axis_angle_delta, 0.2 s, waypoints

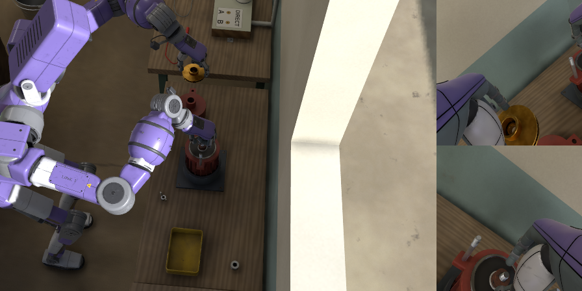R 600 -5 935, 0 0 -100, 100 0 0, 20, tips 16 22 124, 16 70 126, 6 43 74, -10 40 66. L 551 225 998, 1 0 -100, -98 17 -1, 47, tips 15 -5 125, 16 -88 126, 6 -46 62, -10 -43 56. Base. Camera 660 -949 2404, -1 54 -84, 100 7 4

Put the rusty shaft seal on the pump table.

right position: 0.0 -0.1 -1.5; rotation: 0.94 -0.33 -0.11 0.1; gripper: 0.0; thumb: 0.0 0.9 0.0; index: 0.1 -1.2 -0.2; middle: 0.0 0.0 0.0; ring: 0.0 0.0 0.0
left position: 0.0 0.0 0.1; rotation: 0.22 0.33 0.92 0.3; gripper: 3.2; thumb: 0.3 -3.1 -0.4; index: 0.1 3.0 -0.4; middle: 0.0 0.0 0.0; ring: 0.0 0.0 0.0
base: 0.0 0.0 0.0
